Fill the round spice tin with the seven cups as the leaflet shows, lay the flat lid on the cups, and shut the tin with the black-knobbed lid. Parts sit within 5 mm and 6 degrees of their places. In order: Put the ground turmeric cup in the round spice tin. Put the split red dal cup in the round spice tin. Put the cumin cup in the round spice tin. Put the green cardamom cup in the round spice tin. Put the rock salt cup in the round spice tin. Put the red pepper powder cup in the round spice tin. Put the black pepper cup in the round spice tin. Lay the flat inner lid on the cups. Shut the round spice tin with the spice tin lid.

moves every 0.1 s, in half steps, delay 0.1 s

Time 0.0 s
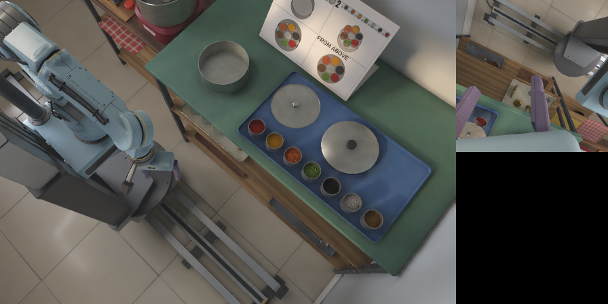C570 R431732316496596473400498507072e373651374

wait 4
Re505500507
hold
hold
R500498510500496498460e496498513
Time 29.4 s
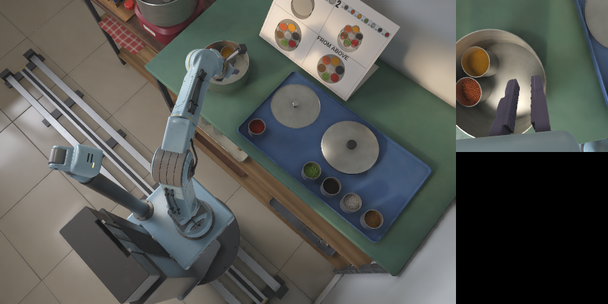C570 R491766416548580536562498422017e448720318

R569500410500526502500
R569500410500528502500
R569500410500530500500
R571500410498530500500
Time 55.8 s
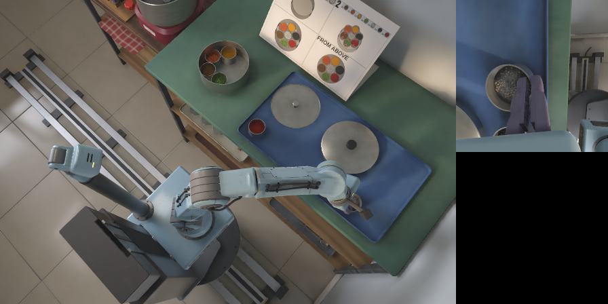C570 R575781299543586472446500416004e473724305

hold
hold
hold
R500488500
R500470500
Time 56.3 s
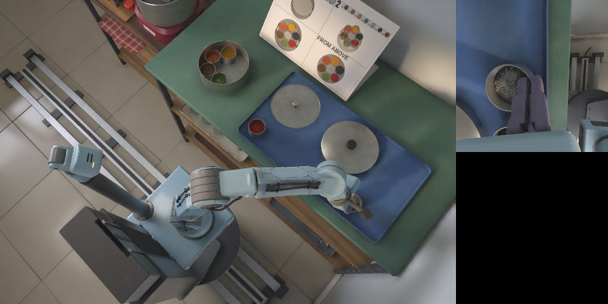C570 R575781299543586472446500416003e473724305

R498444502500496500500
R495424507500492500500
R480420529500486500500
R462432556500480500500
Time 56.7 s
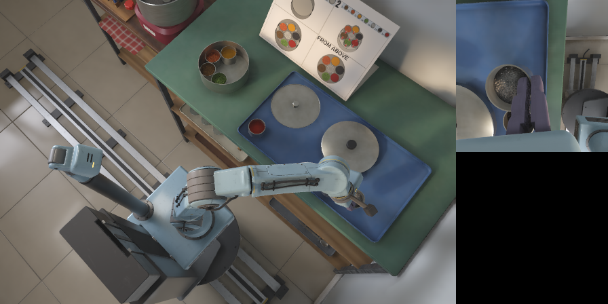C570 R574768301544586474449500414003e471723305

R447456577500478498500
R439478587500476500500
R436494593498474500500
R434498593500474500500
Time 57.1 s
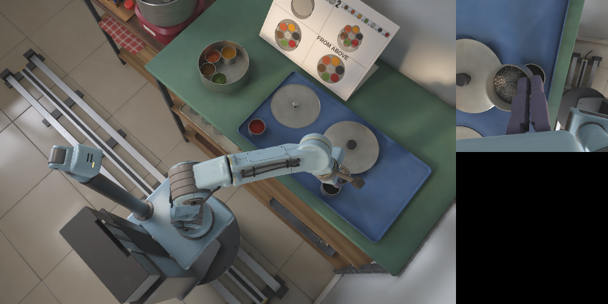C570 R563760318548586482465500406003e460721307

R434500595500472500500
R434500595500472500500
R434500593500472502500
R434500593500472502500
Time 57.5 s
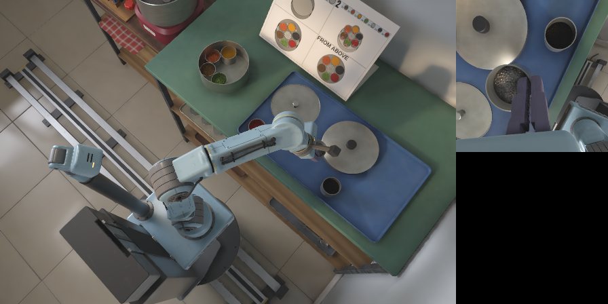C570 R548760338552585491485499401003e449719309

R436500593500470500500
R434500595500470500500
R434498593500470500500
R434500593500470500500
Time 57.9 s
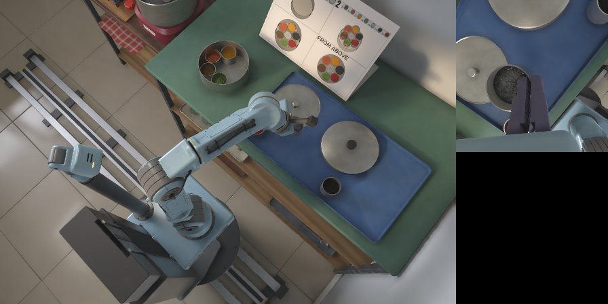C570 R534760359552585503507499400003e442719310

R434500593500470500500
R434500593500470502500
R434500593500472502500
R432500596500472500500
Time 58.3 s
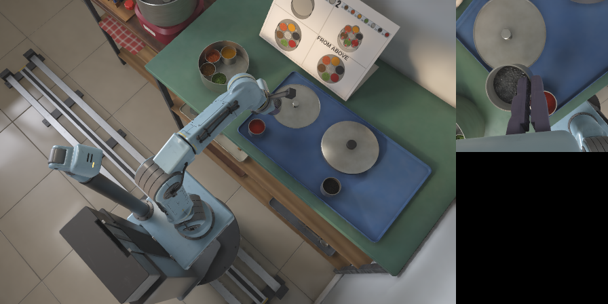C570 R520760379550586514529498404003e441719310

R434500593500472500500
R432500594500472500500
R434500593502472500500
R434500593502474500500
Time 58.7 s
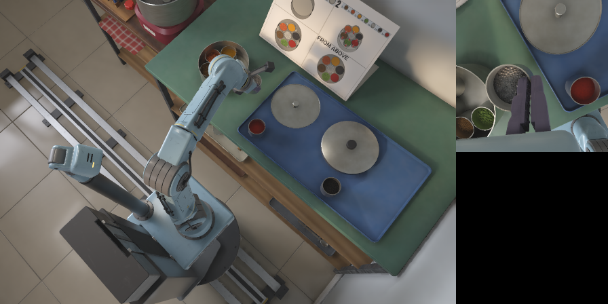C570 R505760400546586523548498413003e445719314

R435500589500476500500e548508537
R438502585500478500500
R452504568500482500500
R458506555500486502500
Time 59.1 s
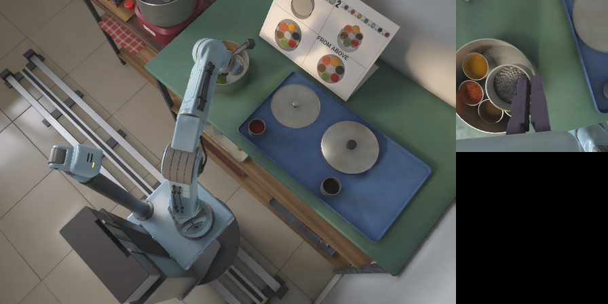C570 R492760418541586531563498422003e455721321

R473506537500492502500
R485506523500496500500
R493504509
R498502502
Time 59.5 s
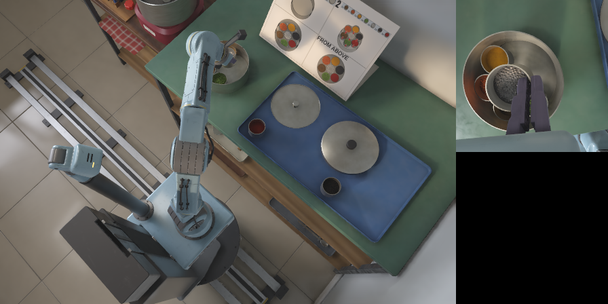C570 R487761426539586533567498426003e460723327

hold
hold
hold
R500512500
R500524500
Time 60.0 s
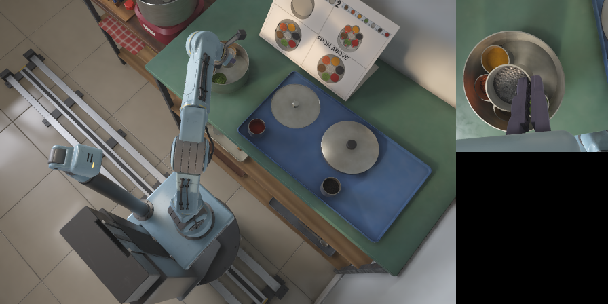C570 R487762426539586533567498426003e460723328

R500536500
R500542500
R500540500
R498538500
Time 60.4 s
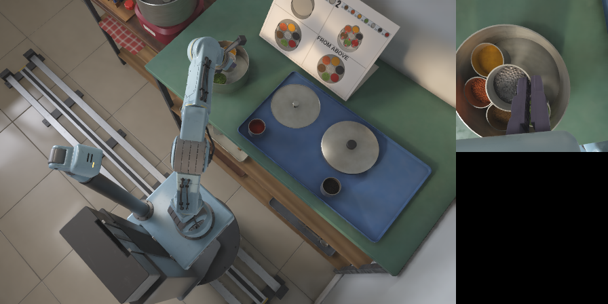C570 R487770426539586533567498426003e460723328

R494534501
R490532504
R484526504
R483522507
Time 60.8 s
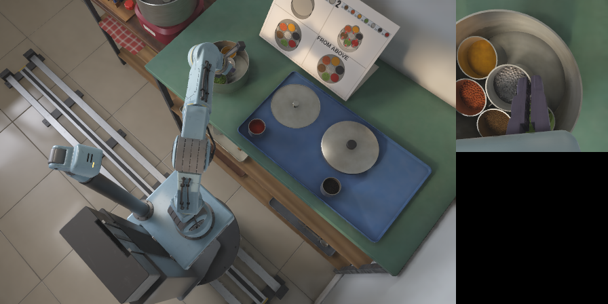C570 R485777426539586533567498426003e460723328

R484520504
R490516504
R496508501
hold
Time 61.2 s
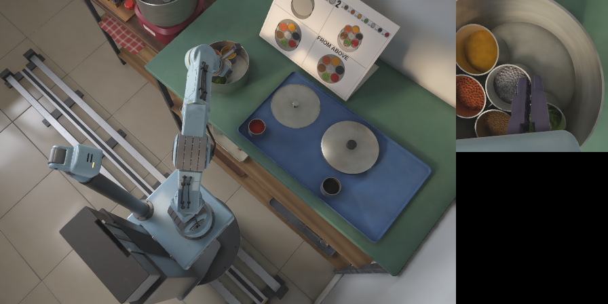C570 R482781427539586533567498426003e461724330

R500502500
hold
R500502500500498500510
R500502500500498500508
R500502500500500500500
hold
